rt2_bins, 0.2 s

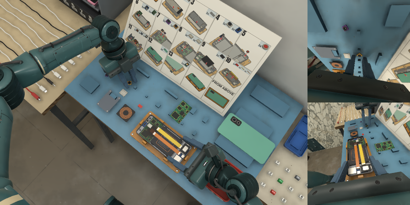R 430 75 42, 1 84 -55, 100 0 2, 64. L 509 334 20, -10 -41 -91, 97 -23 0, 21. Base. Camera 260 39 861, 27 21 -94, 63 -78 1

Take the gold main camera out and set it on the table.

0 128 128 128 128 128 128 107 128 128 128 128 128 128 199 128 128 128
